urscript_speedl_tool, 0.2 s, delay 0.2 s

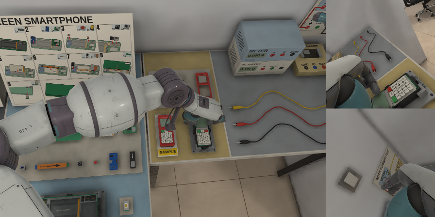R 432 439 450, -45 34 82, 89 27 37, 119, tips 21 -14 152, 30 130 154, 6 130 155. L 184 835 347, 6 100 5, -100 6 -2, 15, tips 24 -33 133, 26 -83 136, 9 -54 87. Camera 861, 6 90 43, 100 -6 0

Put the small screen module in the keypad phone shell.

speedl(in_tool([0.000, 0.000, 0.000, 0.00, 0.00, 0.00]), a=5) # right
rq_move(0) # right
set_thumb([0.000, 0.000, 0.000]) # right
set_index([0.000, 0.000, 0.000]) # right
set_middle([0.000, 0.000, 0.000]) # right
speedl(in_tool([0.000, 0.000, 0.000, 0.00, 0.00, 0.00]), a=5) # left
rq_move(225) # left
set_thumb([0.004, 0.009, 0.004]) # left
set_index([-0.001, -0.015, 0.006]) # left
set_middle([0.000, 0.000, 0.000]) # left
